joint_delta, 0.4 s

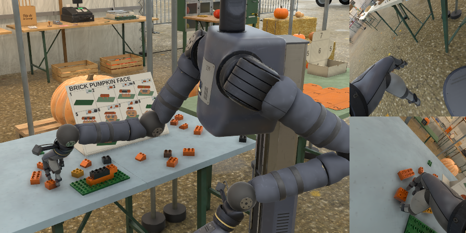R joints 29 12 -28 77 -13 -90 77, 599 -249 824, 0 0 -100, 56 -83 0, 25, tips 15 19 124, 15 74 125, 6 44 74, -10 40 66, -22 39 59. L joints -60 6 6 136 6 -43 6, 186 249 795, -6 -2 -100, -100 -6 6, 96, tips 15 12 123, 21 -106 124, 4 -106 125, -13 -107 122, -28 -104 102. Torso joints 770. Base. Camera 416 1112 1523, -17 -93 -34, -98 18 0

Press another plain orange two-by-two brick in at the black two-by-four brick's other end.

R498498500490498511504491t500505500i500492500m500500500r500500500l500500500 L500500500500500500500500 B500500500
